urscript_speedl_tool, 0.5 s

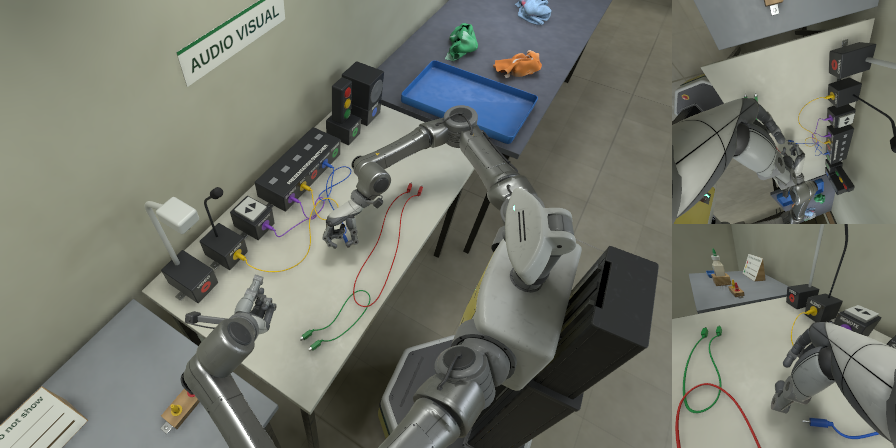R 17 1125 777, 4 87 -49, -100 0 -9, 13, tips 16 30 122, 18 72 124, 7 47 80, -10 43 71. L -168 873 499, 20 8 98, 1 -100 8, 11, tips 17 -31 122, 18 -71 123, 7 -47 80, -11 -44 71. Base. Camera 1206, 0 79 61, 100 0 0

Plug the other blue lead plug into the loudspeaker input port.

speedl(in_tool([-0.001, 0.000, 0.000, 0.00, 0.00, 0.00]), a=5) # right
rq_move(224) # right
set_thumb([0.000, 0.000, 0.000]) # right
set_index([0.000, 0.000, 0.000]) # right
set_middle([0.000, 0.000, 0.000]) # right
set_ring([0.000, 0.000, 0.000]) # right
speedl(in_tool([0.000, 0.000, 0.001, 0.00, 0.00, 0.00]), a=5) # left
rq_move(226) # left
set_thumb([0.000, 0.000, 0.000]) # left
set_index([0.000, 0.000, 0.000]) # left
set_middle([0.000, 0.000, 0.000]) # left
set_ring([0.000, 0.000, 0.000]) # left
set_base([0.051, -0.284, 0.310])
